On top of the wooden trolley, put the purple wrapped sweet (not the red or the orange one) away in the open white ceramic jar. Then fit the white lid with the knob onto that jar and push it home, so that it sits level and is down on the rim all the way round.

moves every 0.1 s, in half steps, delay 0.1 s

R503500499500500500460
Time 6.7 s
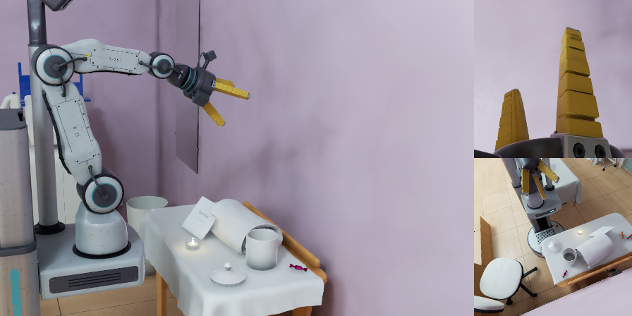C515 R502572657581545538445536575101e393543605

R506512501496500507460
R514528503487498518460
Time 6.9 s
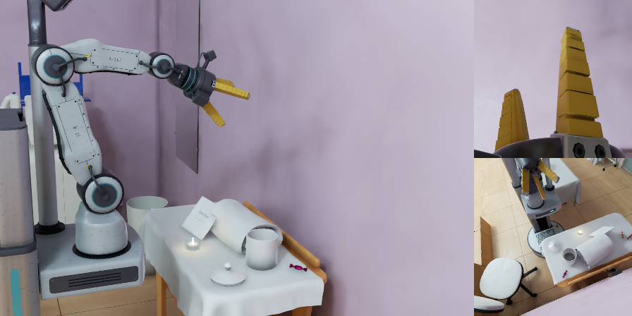C515 R502572657581545538445536575101e393543605

R523548508477496528500
R531566511472492537460
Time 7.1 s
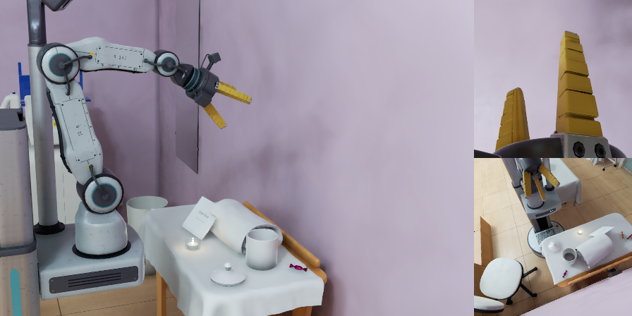C515 R503576657576554536441536572092e396542606

R536582513468490540460
R542594515469488538465
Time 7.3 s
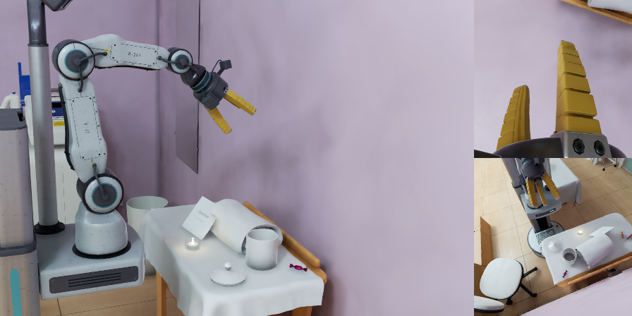C515 R505581658569565532435535568081e404540610

R544600516473486528500
R544600516479484516500
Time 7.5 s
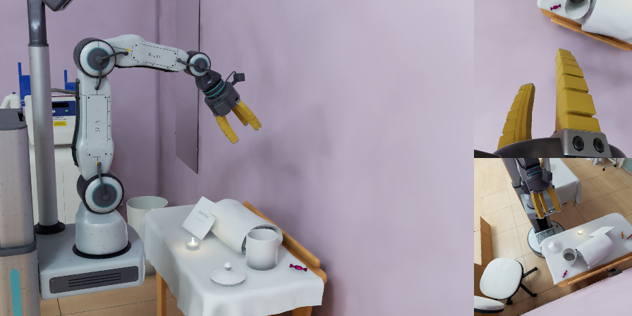C515 R511594660555580525426532559059e415539616

R544596516485484506500
R544596516488484498500
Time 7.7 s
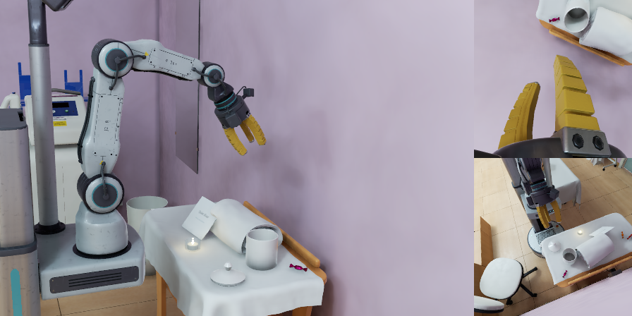C515 R516605662549584523421533552047e425540620

R546596517491482492500
R546596517492482491500
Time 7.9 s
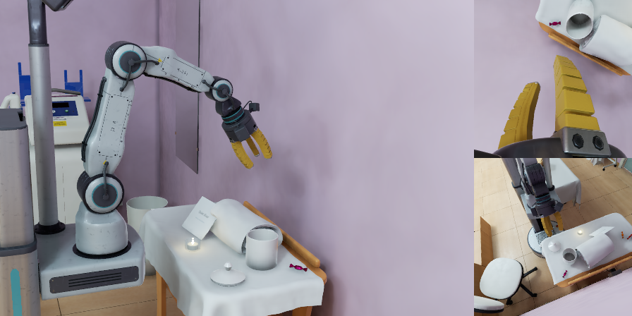C515 R520616664549585522418535545047e432541624

R546596517492484491500
R546596517491484492500
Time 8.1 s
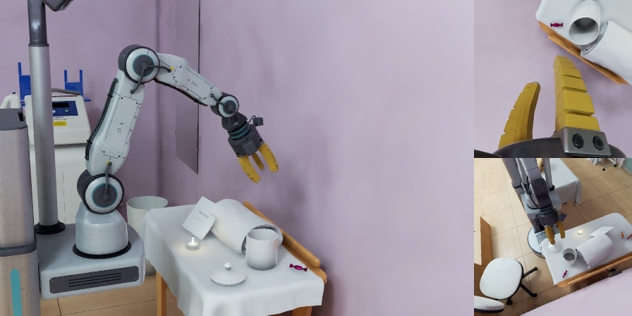C515 R525627666550584523416539538047e440544627

R544596516491484492500
R546594517492482491500
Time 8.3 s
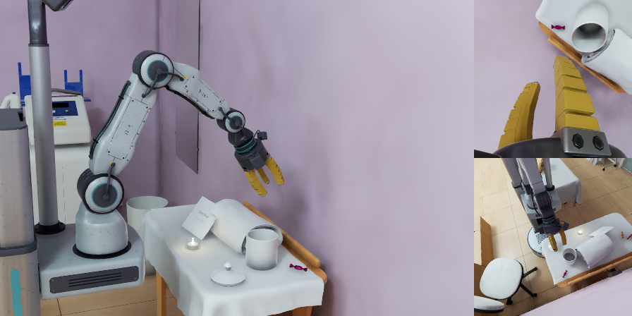C515 R530637668550584523415542531047e448547631

R546594517491482492500
R546594517491484495500
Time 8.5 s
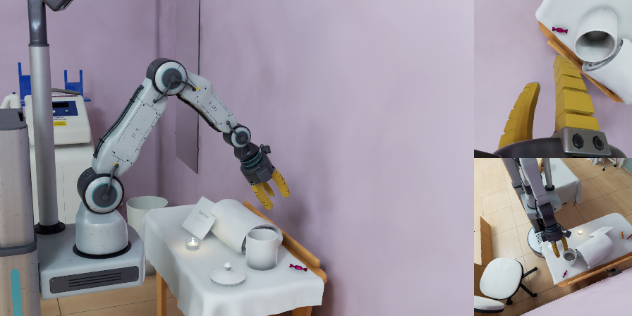C515 R535648670551583523414546523047e457552634

R544596516490486501500
R542596515486486508500
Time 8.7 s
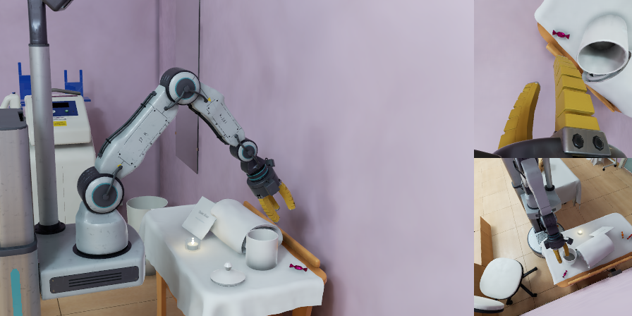C515 R539656672550584523414547518047e465559638

R541594516486488517500
R540594515484490525500
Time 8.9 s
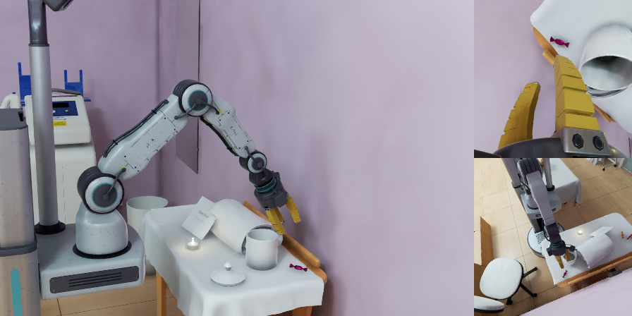C515 R544669674544587520410543509047e473567641

R534584512484492528500
R526566510485494526500
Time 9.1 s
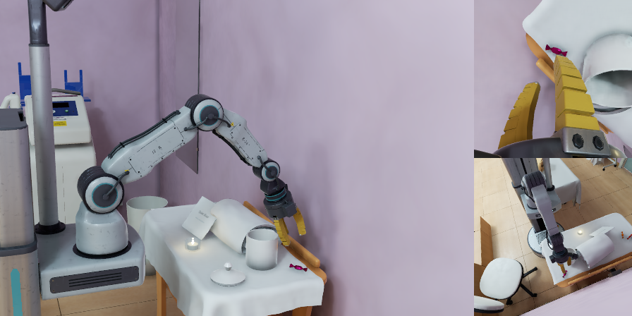C515 R549680675534593515406534503047e480577645

R515538506492498518500
R506514501
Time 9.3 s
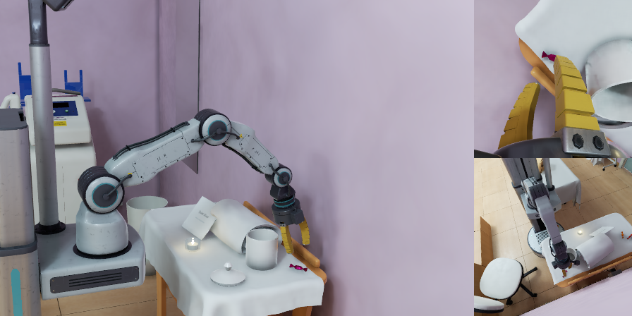C515 R551686677525596511403525500047e486587647

R501500498500500500500
hold
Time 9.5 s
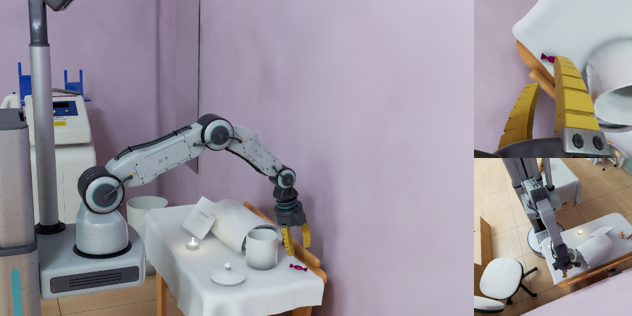C515 R552687677523597510403523501047e487591648

hold
hold
hold
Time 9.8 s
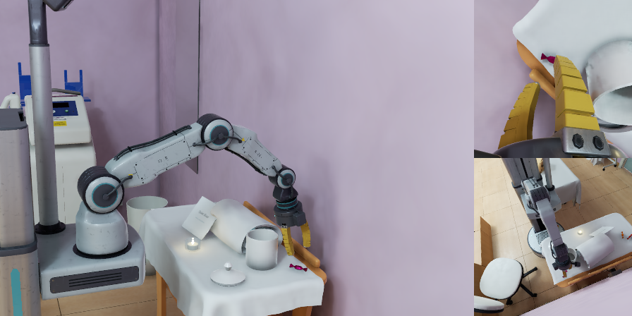C515 R552687677523597510403523500047e487591648

hold
R499498497
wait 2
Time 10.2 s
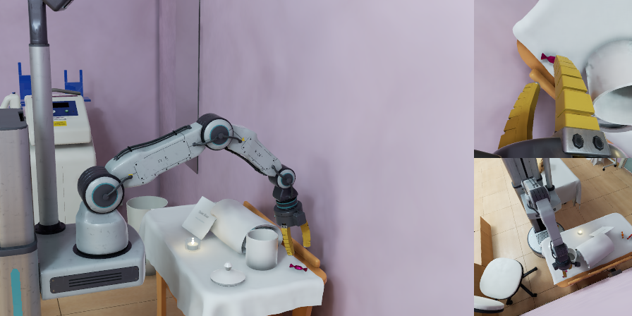C515 R551687676523597510403523500047e487590648

R502502501499500502500
R508518502497500510500
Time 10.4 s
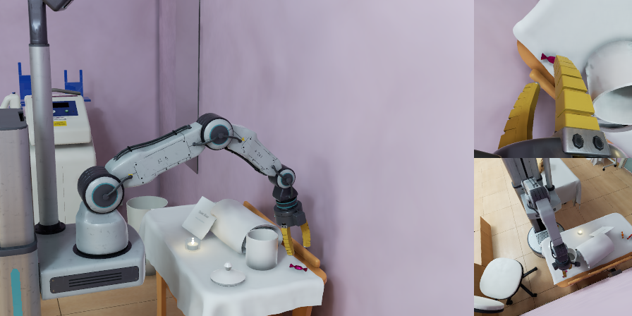C515 R551687676523597510403524500047e487590648

R511538504492500518500
R511544504492500518500
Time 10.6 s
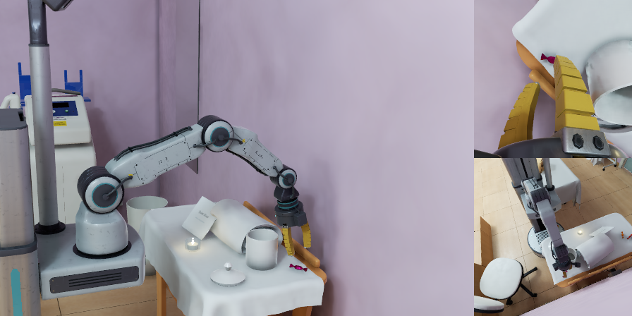C515 R552688677521597509402521500047e488594648

R510538503493500517500
R508534502494502515500
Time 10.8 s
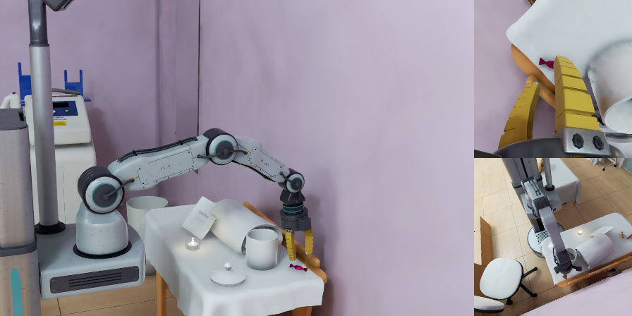C515 R554693677513599506401513500047e491603649

R506534501497502510500
R504530500
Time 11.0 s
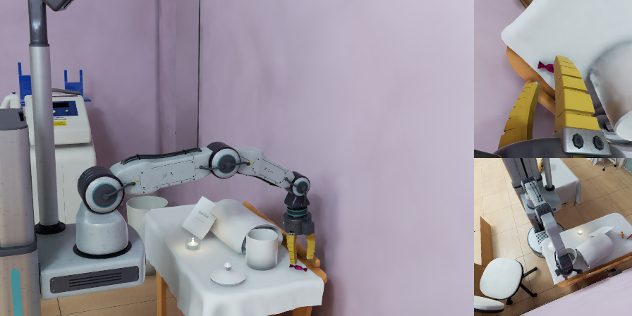C515 R554697678507600503400507500047e493614650

R502526501
R500524500
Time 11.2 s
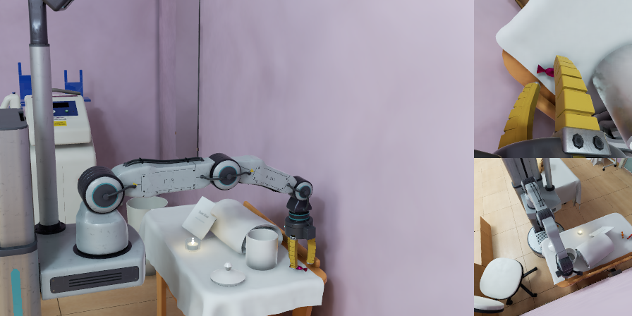C515 R555701678505600502400505500047e493620650

R500514500
hold
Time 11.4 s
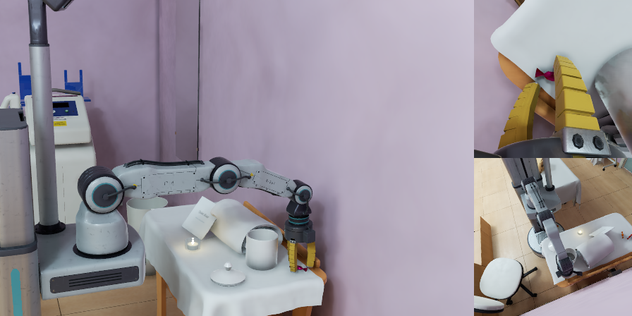C515 R555704678506600502400506500047e493623651

R501500498
hold
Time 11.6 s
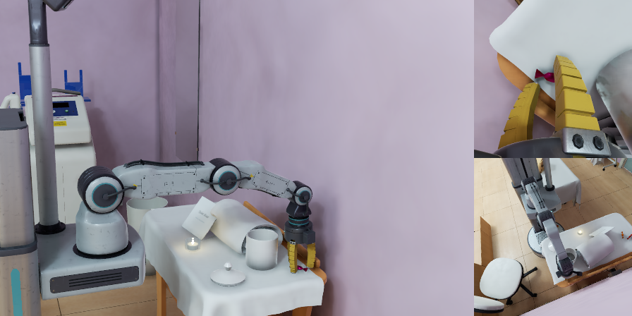C515 R555704678506600503400506500047e493623651

hold
R501504498499500502500
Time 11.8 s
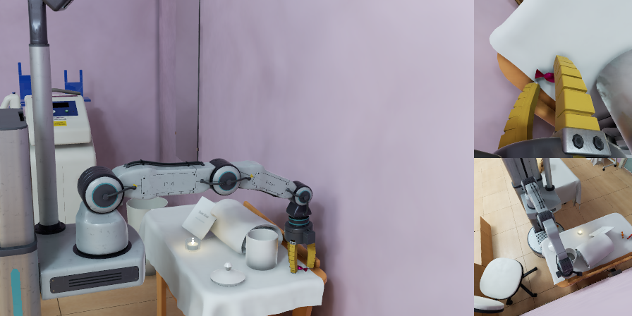C515 R555704678506600503400506500047e493624650

hold
R498504499499500502500
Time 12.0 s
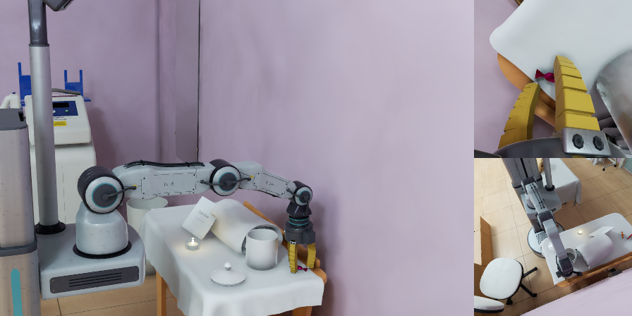C515 R555704678505600502400505500047e493626650

hold
hold
